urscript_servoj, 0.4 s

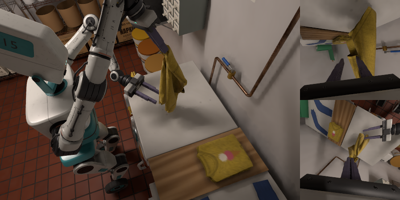R joints 141 1 -100 35 103 -112 13, 540 -127 498, 42 -18 -89, -22 93 -29, 3. L joints 119 16 -132 121 158 45 -40, 489 -121 200, 59 -79 -17, 80 59 0, 49. Torso joints 342. Base. Camera 333 -638 947, 13 57 -82, 92 -37 -11
servoj([2.4609, 0.0214, -1.7434, 0.6109, 1.8059, -1.9498, 0.2305]) # right
rq_move(250) # right
servoj([2.0760, 0.2820, -2.3003, 2.1197, 2.7584, 0.7872, -0.7033]) # left
rq_move(157) # left
set_torso([0.342])
set_base([0.000, 0.000, 0.0000])

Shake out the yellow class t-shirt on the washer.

servoj([2.4614, 0.0217, -1.7433, 0.6118, 1.8059, -1.9494, 0.2323]) # right
rq_move(249) # right
servoj([2.0759, 0.2793, -2.2994, 2.1202, 2.7611, 0.7896, -0.7043]) # left
rq_move(152) # left
set_base([0.000, 0.000, -0.0003])
